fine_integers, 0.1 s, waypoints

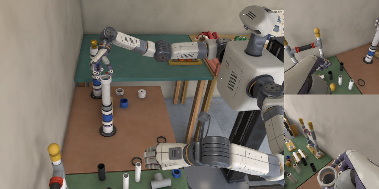R 738 -83 359, -29 60 -75, 90 44 1, 32, tips 15 15 125, 15 78 125, 6 45 64, -10 42 57, -22 41 52. L 576 415 368, -10 -52 -85, -98 20 -1, 96, tips 15 12 123, 21 -106 124, 4 -106 125, -13 -107 122, -28 -104 102. Camera 783 916 1015, -18 -78 -61, -98 19 5
73829,-8289,35878,-13135,-21013,-5082,3158,1542,1466,12454,1493,7784,12508,624,4464,6425,-1020,4226,5697,-2179,4142,5208,57596,41547,36815,16894,-20664,5000,9600,1509,1200,12308,2107,-10566,12423,401,-10619,12530,-1251,-10690,12154,-2811,-10438,10221

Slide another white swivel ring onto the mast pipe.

73829,-8277,34378,-13195,-20943,-5145,1699,1659,2268,12418,1563,7049,12430,626,4473,6426,-1047,4163,5757,-2122,4045,5268,57682,41567,36788,16896,-20665,4999,9600,1509,1200,12309,2107,-10565,12423,401,-10619,12530,-1251,-10690,12154,-2811,-10438,10221
